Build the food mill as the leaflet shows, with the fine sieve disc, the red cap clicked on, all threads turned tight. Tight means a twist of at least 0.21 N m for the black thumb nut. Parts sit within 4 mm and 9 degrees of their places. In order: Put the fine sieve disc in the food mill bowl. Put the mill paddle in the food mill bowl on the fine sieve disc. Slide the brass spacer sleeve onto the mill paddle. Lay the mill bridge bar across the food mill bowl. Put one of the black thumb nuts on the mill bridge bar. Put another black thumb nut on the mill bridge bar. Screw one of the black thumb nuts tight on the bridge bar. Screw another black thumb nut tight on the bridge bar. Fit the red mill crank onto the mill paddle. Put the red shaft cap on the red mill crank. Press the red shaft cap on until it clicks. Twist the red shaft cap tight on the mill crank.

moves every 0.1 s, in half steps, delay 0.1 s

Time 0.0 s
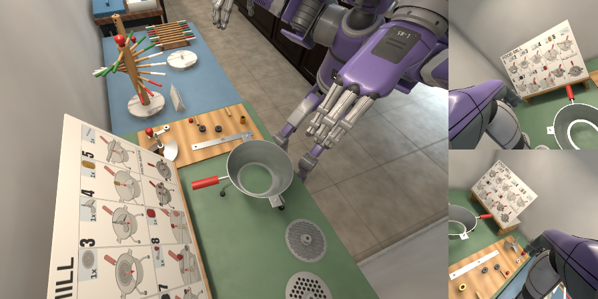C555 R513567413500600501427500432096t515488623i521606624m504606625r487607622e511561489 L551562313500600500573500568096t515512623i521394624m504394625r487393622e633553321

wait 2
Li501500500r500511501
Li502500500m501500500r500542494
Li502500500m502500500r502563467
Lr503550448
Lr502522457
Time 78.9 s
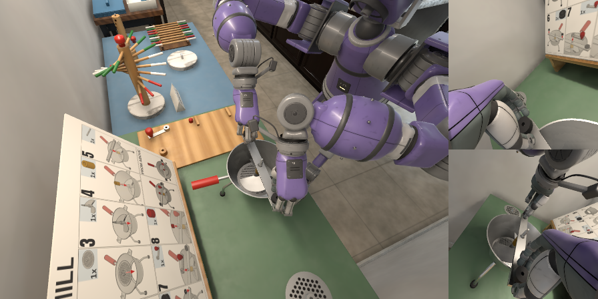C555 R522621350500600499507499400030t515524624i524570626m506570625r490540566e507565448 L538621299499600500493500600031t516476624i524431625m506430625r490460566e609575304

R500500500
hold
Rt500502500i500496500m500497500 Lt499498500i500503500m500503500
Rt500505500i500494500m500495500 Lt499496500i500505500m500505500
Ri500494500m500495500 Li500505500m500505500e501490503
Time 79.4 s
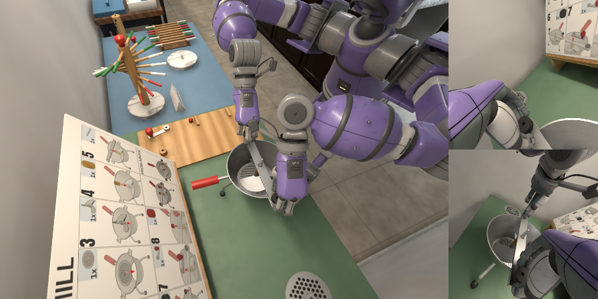C555 R522621350500600500507500400027t515525624i524567626m506568625r490540566e507565448 L538621299500600500493500600028t515475624i524432625m506432625r490460566e609575305

Rt500504500i500494500m500495500 Lt500496500i500503500m500505500
Rt500499500i500494500m500499500 L500500500500502500500t500497501i500500499m500500499e501484503
Rt500502499i499498499m500499499 Lt500499500m500499499
R499500502502506501500t500508498i499497498m500497498r500500499e503490499 L499500502500506500500t501497499i499504499m500503499
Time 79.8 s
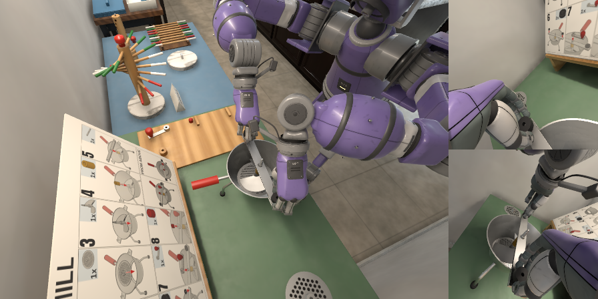C555 R522621350500600500507499400022t515526625i524562626m506565626r490540566e507565448 L538621299500600500494500600023t515472625i524434625m506434625r490460566e609572305

R499502502502536501500t501512497i499495498m500495498r500500497e508472497 L500500500500534500500t501493498i499507499m500506499r500500498
R500502500500566500500t500508499i499495499m500496499e506480492 L500500500500566500500t501490497i499508499m500508498r500500497
R502500501500584500500r500500497e500504476 L502500501500586500500r500500497
R500500500500596500500t501508498i499495498m500495498r500500497 L500500500500596500500t500492498i499505499m500506498r500500497e580520472
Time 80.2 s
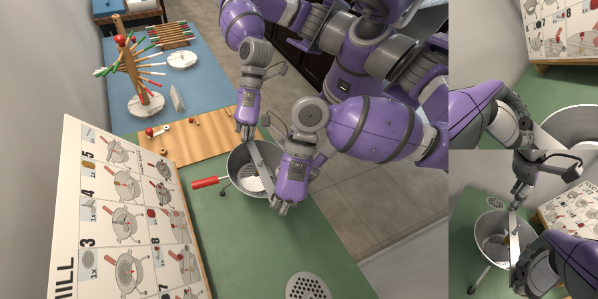C555 R522621350500600500473500404020t515529624i524563626m507565625r490540563e508562446 L538621299500600500527500596020t516471624i524436625m506436625r490460564e616572302

R500500500500606500500t502509498i499494498m499494498 L499500502502604501500t499491498i499506499r500500497
R500500500500610500500t502510497m499494498r500500497 L502500501502608501500r500500497
R500500500498608499500i498493498 L501500503500606500500r500500497
R500500500500602500500r500501497e536482409 L499500502500602500500i499506498r500499497e533516495
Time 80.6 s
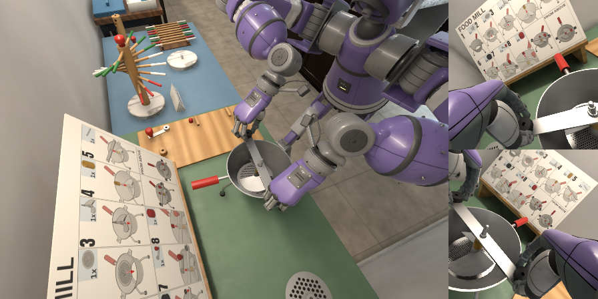C555 R522621350500600500412500452020t515529624i524563625m506564625r490540560e511559433 L538621299501600500588499548020t515471624i524436626m506435625r490460560e632577297

R500500500500594500500i499494498e541482417 L500500500502596501500
R499500502500594500500 L500500500502594501500
R499500502500596500500r500501499 L500500500500594500500t500490497i499504499r500499498
R500500500503600499500e542498433 L500500500500600500500
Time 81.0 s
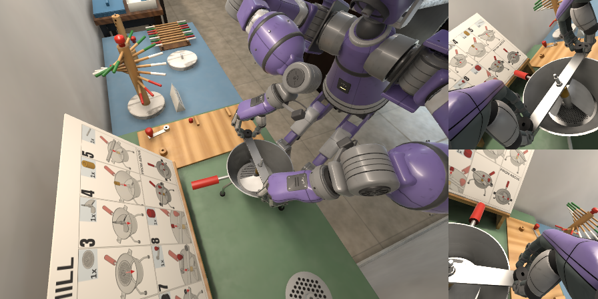C555 R522621350500600499403500523020t515528624i524562625m506564625r490541557e518557415 L538621298500600500598500478020t515471624i524436625m506436625r490459558e635581296

R502500501502600501500e546492439 L502500501500604500500
R502500501499570502500t501511497r500501499e532494462 L501500503501574503500r500498499
R502500501500526500500 L499498502499528502500
L501498503498506499500t500491498m500504499
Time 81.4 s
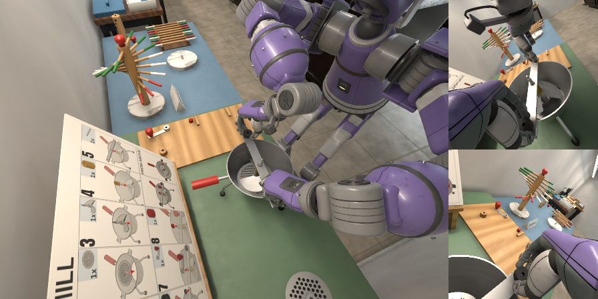C555 R522621350500600500432500573020t515529624i524562625m506564625r490543556e526556403 L538621299499600501568501427020t515472624i523437625m506436625r490457555e621584299

R500500500 Lt500490497
Rt501509498i499495499m500496499 Lt500491498
Rt500504499i499498499m500498499 Lt500496499i500501499m500502499
Rt500499500i500501500m500501500 L500500500t500501500i500499500m500500499
Rt500499500i500501500 Lt500501500m500499500
R502500501500496500500t500498500i500502500m500502500 L500500500500496500500t500502500i500498500m500498500
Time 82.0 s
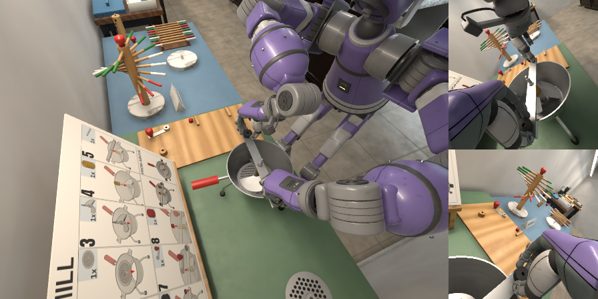C555 R522621350500600500432500574021t515528624i524563625m506565625r490543556e527556402 L538621299500600500567500426022t515473624i524436625m506436625r490456555e620584299

R500500500500464500500t500498500i500502500m500502500 L500500500500462500500t500502500i500497500m500497500
R500500500498422499500t500497500i500503500m500503500 L501500498498420499500t500503500i500496500m500496500
R502498501498404499500t500498500i500504500m500503500r500499502 L502498501500404500500i500496500m500496500r500501502
R501498503500402500500i500504500r500498505e472476564 L501498503501402503500t500501500m500498500r500502506
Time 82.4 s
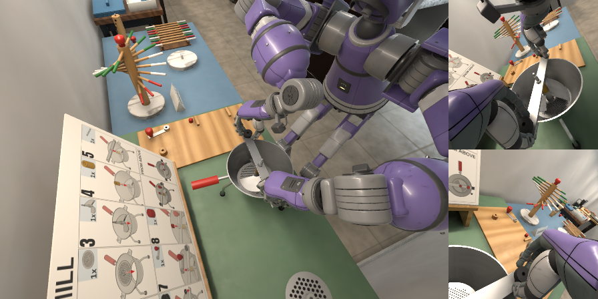C555 R522621350500600500414500551026t515525624i524566625m506568625r490543556e524555407 L538621298501600500586499449028t515475624i523433625m506432625r490456555e628584297

R500500500500404500500r500498506 L499500502502404501500r500503506
R500500500500406500500r500499506 L500500500502404501500r500502507
R500500500500404500500i499500500r500499505 L500500500500402500500r500501505e490492502
R499500502500398500500 L500500500500398500500
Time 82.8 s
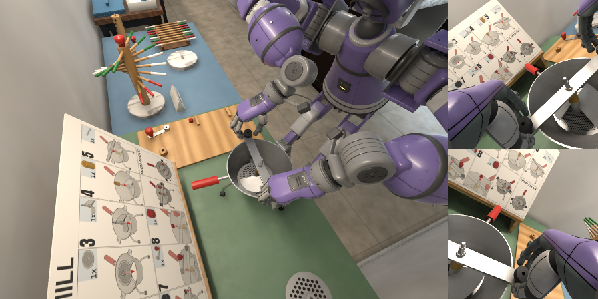C555 R523621350500600500402500481030t515524624i524570625m506570625r490541562e518552422 L538621299500600500598500519031t515477624i524430625m506430625r490460562e636580296

R497502501500396500500r500500502 L498500499500394500500r500500502
R497502501498398499500 L496500498500394500500
R497500501499402497500 L497500501500398500500e419478521
R498500499501410498500e487526549 L500500500499408497500
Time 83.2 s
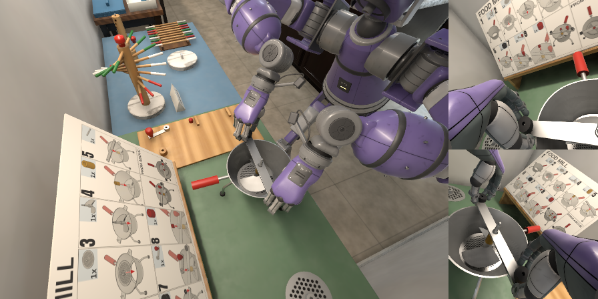C555 R523621350499600500444500417030t515524624i523570625m506570625r490540566e510557440 L538621299499600501557500582031t515477624i523430625m506430625r490460566e625578298

R498498499498418499500 L501498498499416497500
R498498499498432499500e494518515 L500500500501430498500e438484527
R498502499498464499500e494520504 L499502502501462498500
R498500499500488500500
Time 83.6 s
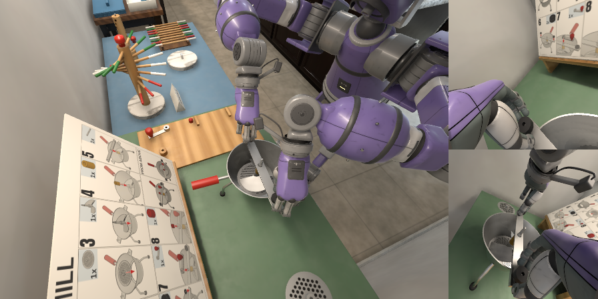C555 R522621351500600500502500400030t515524624i523570625m506570625r490540566e508562448 L538621299500600500499500600031t515477624i523430625m506430625r490460566e611575304

R500500500
hold
Rt500504500i500496500m501496500 Lt500496500i500504500m500505500
Ri500495500m501495500 Lt500495500i500505500
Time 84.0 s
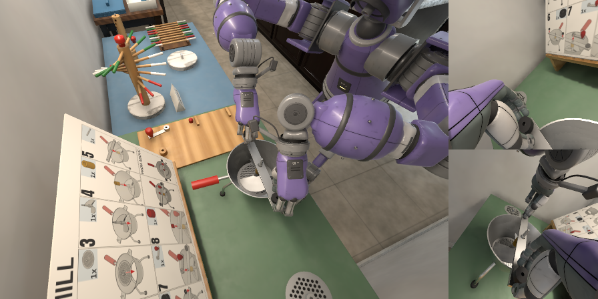C555 R522621350500600500507500400030t515524624i523570625m506570625r490540566e508564448 L538621299500600500493500600031t515477624i523430625m506430625r490460566e609574305

Ri500495500m500495500 Li500505500m500505500e501486503
Rt500501500i500495500m500495500 Lt500496500i500502500m500501500
R500500500500502500500t500499500i500495500m500498500 Lt500499500i500499500
Rt499500500i500499500 Lt501497499i500503499m500503499e499492502
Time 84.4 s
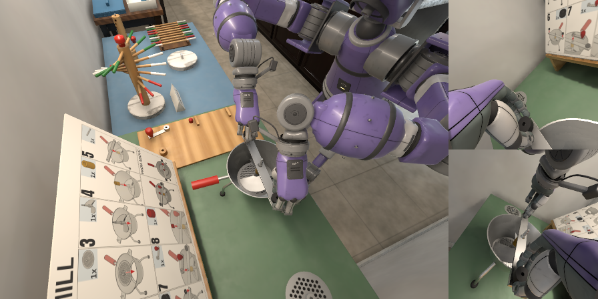C555 R522621350500600500507500400023t515527624i523564626m506565626r490540566e508564447 L538621299500600500493500600023t515472624i524434626m506434626r490460566e609572305

R499502502500514500500t500505499i500498499m500497499 L500500500500514500500t501493498i499505499m500505498r500500497
R499502502500544500500t501510498i499497498m500496498r500500497 L500500500500546500500
R502502501502570501500e503488488 L500500500500572500500i499505499r500500497
R502500501501590498500t501509498i499495499m499494498r500500497e501504468 L500500500500590500500m500504499r500500497
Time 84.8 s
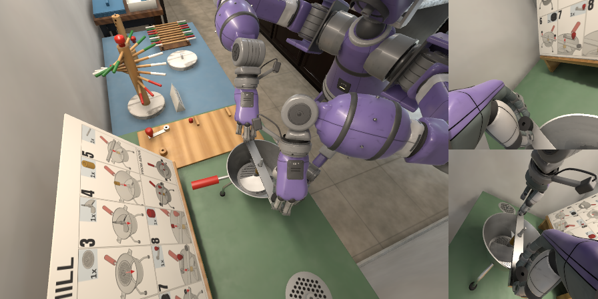C555 R522621350500600500492500400021t515528624i524563625m507564626r490540565e508562447 L538621299500600500508500600021t515471624i523435625m506435625r490460564e613571303

R500500500499602497500t502509498r500500497 L500500500502600501500
R500500500500606500500i499494499 L501500503502604501500t500492498r500500497
R500500500502610501500r500500497 L502500501500608500500m500504498r500500497
R500500500502604501500r500501497 L499500502500602500500t500491498i500505499m500505498
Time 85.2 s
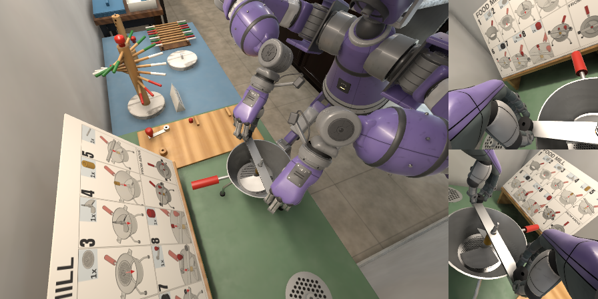C555 R522621350501600500427500432020t515528624i524563626m506564626r490540561e510560436 L538621299501600500573499568021t515471624i523435625m506435625r490460560e630575298

R500500500502598501500e537482411 L499500502502598501500t500490498i500506499m500506498r500499498
R502500501500592500500t501510497r500501498e541480422 L500500500502592501500i499506498r500499498
R502500501500592500500 L500500500499590502500
R500500500502594501500r500501498 L499500502499594502500r500499499
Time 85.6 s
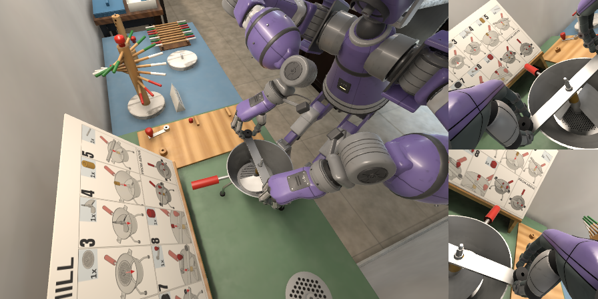C555 R522621350500600499400500500020t515528624i523563626m506564625r490542558e517556418 L538621299501600500600499501020t515471624i524436625m506436625r490459557e636579296

R500502500503598499500e540506434 L500500500500602500500
R502502501501596498500e540500443 L499500502500600500500
R502500501500560500500 L499498502502564501500t500490497r500499499
R502500501500520500500 L499498502500524500500
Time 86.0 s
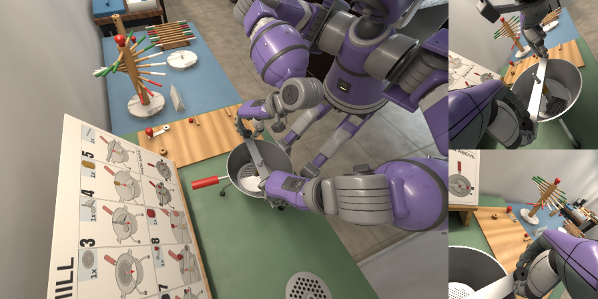C555 R522621350500600500425500566020t515528624i523563626m506564626r490543556e525557404 L538621298500600500575500434020t515471624i524436625m506436625r490458556e624584298

hold
hold
Rt501507498i500496498m500496498 Lt499492498i500503499m500503499
Rt500502500i500499500m500499500 Lt500497500i500501500m500501500
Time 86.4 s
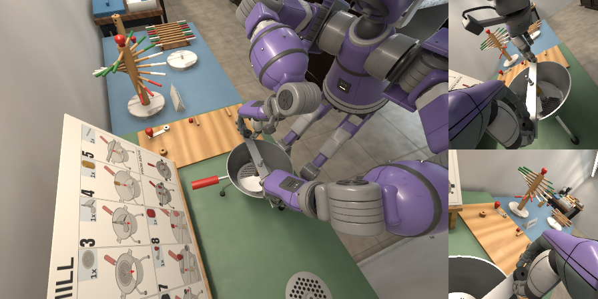C555 R522621350500600500431500573020t515528624i523563626m506564626r490543556e526557403 L538621299500600500568500426020t515472624i523436625m506436625r490457555e620584299

Rt500499500i500501500m500501500 Lt500501500i500499500m500499500
R500500500500492500500t500499500m500501500 L502500501500492500500t500501500i500498500m500499500
R500500500500456500500t500498500i499502500m500502500 L502500501500454500500t500501500i500498500m500498500
R500500500500418500500t500498500i500502500m500502500 L500500500500414500500t500502500i500497500m500497500
R502498501500404500500t500496500i500503500m500503500 L502498501500402500500t500503500m500497500
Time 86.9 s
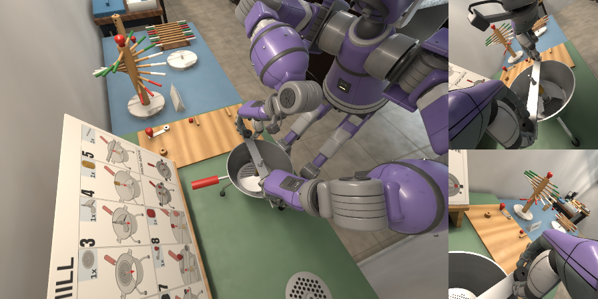C555 R522621350500600500422500562024t515526624i523565626m506566626r490543556e525556405 L538621299500600500578500437024t515474625i524434625m506435626r490457555e625584298

R500498500500406500500t500497500 L501500503500406500500
R498500499498408499500t500500499e469486571 L499500502499406502500t500501500i500499500m500498500r500501504e530470500
R499500502498408499500t500501500i500503500m500502500r500499502 L498500499501406503500i500499501r500501505
R501500503500404500500r500499505 L500498500502402501500r500501506e483496504
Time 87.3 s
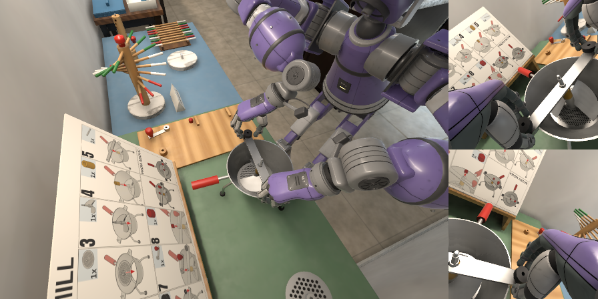C555 R522621350500600500400500494030t515523624i523568626m506569626r490543556e518553418 L538621299501600499600499505030t515476625i524432625m506432626r490457556e636580296

R500500500500396500500i500502500r500498506 L499500502500396500500i500499500r500501505
R498500499500396500500r500498506e467526590 L498500499500394500500r500501505
R497498501498398499500r500499505 L498498499500394500500
R499500502498402499500e488522547 L498502499500398500500r500501502e417476525
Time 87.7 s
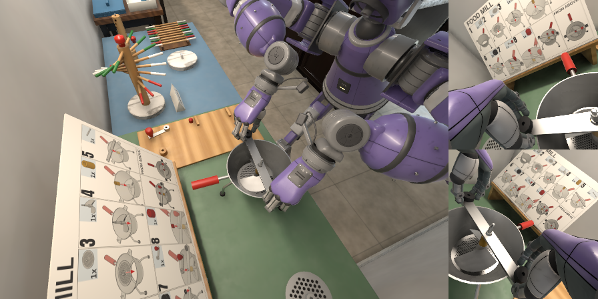C555 R523621350500600501432500426031t515524624i523570626m506570626r490540562e511556437 L538621299500600501569500573031t515476625i524431625m506431626r490459564e629578297

R497502501500410500500e485534544 L498502499499408497500
R496500500499418497500r500500501e490530524 L501500498499416497500e427486531
R496502498499442497500e491532511 L502502501501440498500
R497496497498476499500 L502498501501474498500e477492512
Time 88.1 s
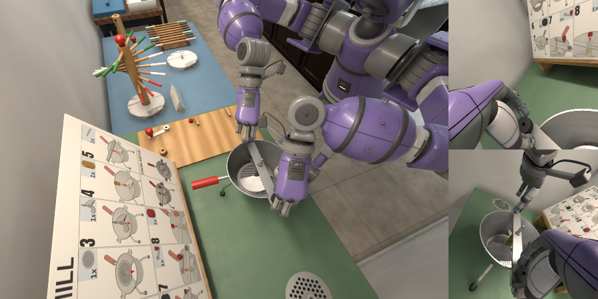C555 R523621351500600501496501400031t515524624i523570626m506570626r490540565e508562447 L538621299499600500504500600031t515476625i524431625m506431626r490460566e612574303

R500500500 L502500501
hold
hold
hold
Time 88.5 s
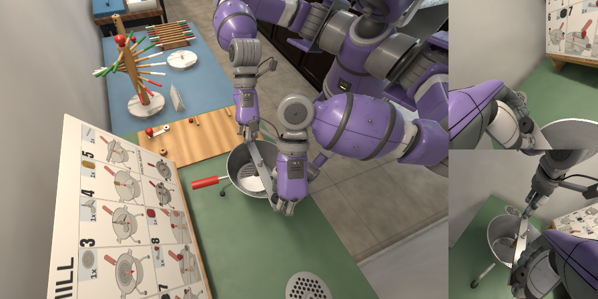C555 R522621350500600500507500400031t515524624i523570626m506570626r490540566e507565448 L538621299500600500493500600031t515476625i524431625m506431626r490460566e609573305

R500500500t500502501i500496500m500496500 Lt500496500i500503500m500504500
Rt500504501i500494500m500494500 L500500500t500494500i500505500m500506500
Rt500504500i500494500m500494500 Lt500494500i500505500m500506500
Rt500506500i500494500m500494500 Lt500495500i500505500m500506500
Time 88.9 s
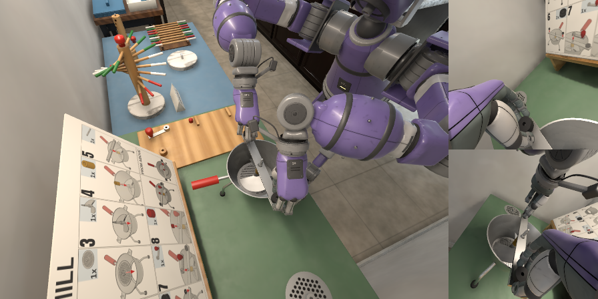C555 R522621350500600500507500400024t516526625i523566626m506566626r490540566e507565448 L538621299500600500493500600023t515472625i524434625m506435626r490460566e609573305

Rt499501500i500494500m500499500 L500500500500502500500t500498499i500501499m500502499
R500500500500506500500t500503499i500498499m500498499 L500500500500508500500t501494498i499503499m500503498r500500499
R500502500500536500500t500508498i499497499m500496498r500500499 L499500502500534500500t501489496i499505498m500505497r500500497
R501502503502566501500t501512497i499496498m500494498r500500497e504488491 L500500500500564500500t501488497
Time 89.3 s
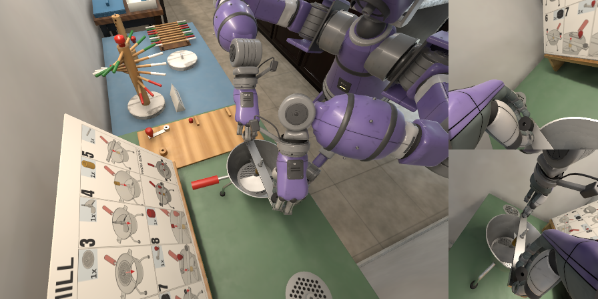C555 R522621350500600500501500400022t515527625i524563626m506564626r490540566e507564448 L538621299500600500499500600021t515471624i524434625m506436625r490460565e610573304

R502500501502584501500t501509498m500495498e500506474 L500500500499586502500i499506499m500506498r500500497e572500470
R500500500500598500500t501509497i499495498m500494497r500500497 L500500500502600501500r500500497
R500500500498606499500t501510497i499494498m500493497r500500497 L500500500502604501500t500490497
R501500498500612500500t502511497 L500500500500608500500r500500497e573520482
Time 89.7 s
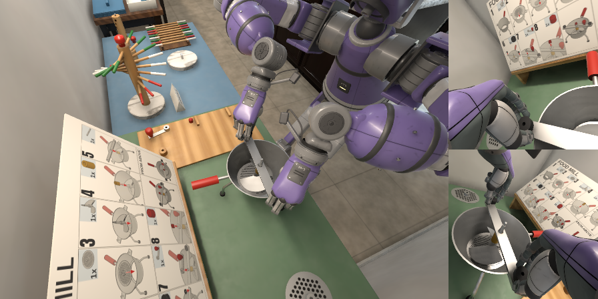C555 R522621350500600500440500420020t515529624i524563625m507564626r490540562e508563442 L538621299501600500560499580020t515470624i524435626m506436625r490460561e624574299

R500500500500608500500r500500497 L499500502500608500500
R500500500500600500500e537478409 L499500502502602501500r500499497
R500500500502598501500r500501497 L499500502501598503500
R500500500502596501500e542490420 L499500502499594502500
